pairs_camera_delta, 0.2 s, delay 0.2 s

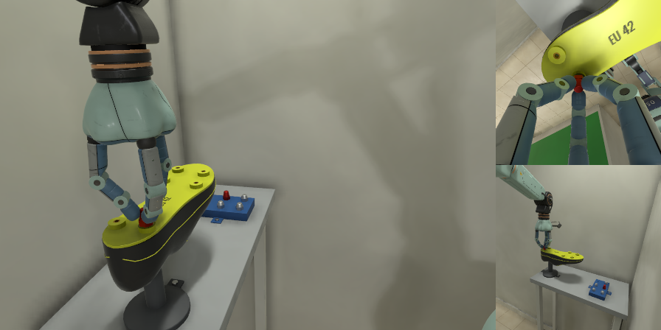R -124 51 390, 3 94 35, 99 -8 13, 8, tips 0 -12 147, 10 7 147, -10 6 147. Base. Camera 368, -3 -94 -34

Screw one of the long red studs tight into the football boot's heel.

position x=+0 y=+1 z=+0 rotation rx=-1.2 ry=-41.3 rz=-15.2 grip=+13 thumb thumb_x=+0 thumb_y=-6 thumb_z=+0 index index_x=+5 index_y=+3 index_z=+0 middle middle_x=-5 middle_y=+3 middle_z=+0 | base forward=+0 left=+0 turn_left=+0.0
